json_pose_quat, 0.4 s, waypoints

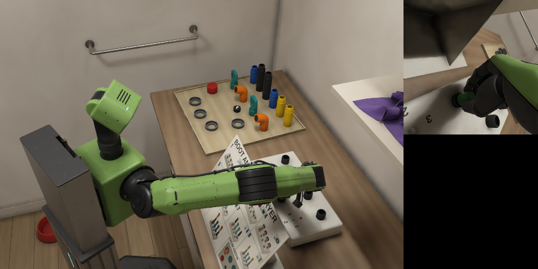R 486 -320 97, 30 5 -95, -15 99 1, 14, tips 15 33 124, 24 62 125, 6 62 125, -10 43 56. Base. Camera -302 -846 1187, 48 57 -67, 76 -65 -2
{"arm": {"position": [0.486, -0.320, 0.097], "rotation": [0.152, -0.075, 0.985, 0.015], "gripper": 0.014, "thumb": [0.015, 0.033, 0.124], "index": [0.024, 0.062, 0.125], "middle": [0.006, 0.062, 0.125], "ring": [-0.010, 0.043, 0.056]}, "base": [0.000, 0.000, 0.000]}

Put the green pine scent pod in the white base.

{"arm": {"position": [0.487, -0.319, 0.083], "rotation": [0.154, -0.060, 0.986, 0.014], "gripper": 0.000, "thumb": [0.017, 0.044, 0.121], "index": [0.023, 0.056, 0.123], "middle": [0.006, 0.057, 0.123], "ring": [-0.010, 0.043, 0.055]}}
